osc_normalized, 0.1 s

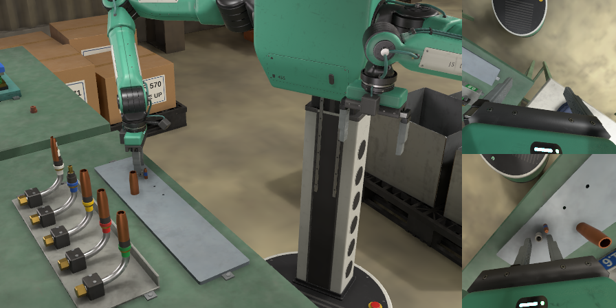R 349 -432 35, 0 0 -100, 87 50 0, 33. L 426 281 331, 0 0 -100, 0 100 0, 110. Base. Camera 1501 606 884, -75 -47 -47, -52 85 -1

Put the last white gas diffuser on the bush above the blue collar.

[-0.001, 0.001, -0.032, 0.000, 0.000, 0.000, 0.40, 0.000, 0.000, 0.000, 0.000, 0.000, 0.000, -1.00, 0.000, 0.000, 0.000]
